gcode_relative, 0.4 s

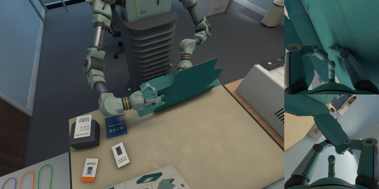R 571 -142 163, 7 99 -13, -24 14 96, 9, tips 0 0 146, 17 9 108, -16 10 108. L 455 67 15, 69 -41 -60, -68 -8 -73, 12, tips 0 -4 145, 16 -10 108, -16 -10 108. Base. Camera 906 -321 704, -57 15 -81, 35 93 -7

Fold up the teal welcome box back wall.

T1 G91 G1 X-69.1 Y-1.5 Z-17.2 A2.3 B-2.3 C6.5 S10.4
T2 G91 G1 X0.0 Y0.0 Z0.0 A0.0 B0.0 C0.0 S22.6
T2 M100 (thumb) 0.0 4.1 1.0
